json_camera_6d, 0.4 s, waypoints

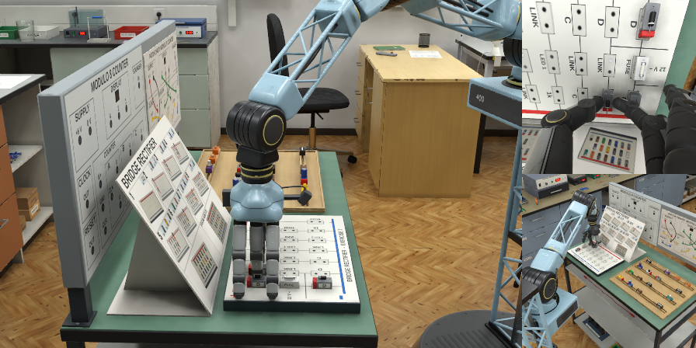R -6 172 1184, 1 93 36, -4 36 -93, 15, tips 0 -22 175, 30 99 175, 0 16 178, -30 99 175. Camera 630, -1 -94 -35
{"arm": {"position": [-0.006, 0.172, 1.184], "rotation": [0.999, 0.006, -0.037, -0.037, 0.362, -0.931], "gripper": 0.015, "thumb": [0.000, -0.022, 0.175], "index": [0.030, 0.099, 0.175], "middle": [0.000, 0.016, 0.178], "ring": [-0.030, 0.099, 0.175]}}

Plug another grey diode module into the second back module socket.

{"arm": {"position": [-0.006, 0.122, 1.206], "rotation": [1.000, -0.016, 0.001, 0.007, 0.363, -0.932], "gripper": 0.030, "thumb": [0.000, -0.030, 0.175], "index": [0.030, 0.112, 0.167], "middle": [0.000, 0.027, 0.178], "ring": [-0.030, 0.112, 0.167]}}
